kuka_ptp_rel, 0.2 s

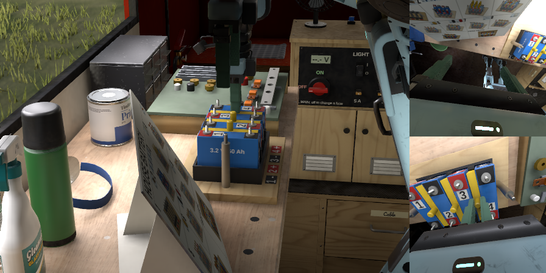R joints 128 20 -110 108 104 -73 82, 414 -51 136, 0 0 -100, 1 -100 0, 13. L joints 3 126 36 111 -51 92 -142, 375 339 345, 0 0 -100, 0 -100 0, 110. Torso joints 468. Base. Camera 228 1389 669, 16 -91 -39, -99 -17 -2

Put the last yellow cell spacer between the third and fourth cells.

R: PTP_REL {A1 0.12, A2 0.19, A3 -0.09, A4 0.44, A5 -0.35, A6 0.17, A7 0.30}
R: GRIP(25.6)
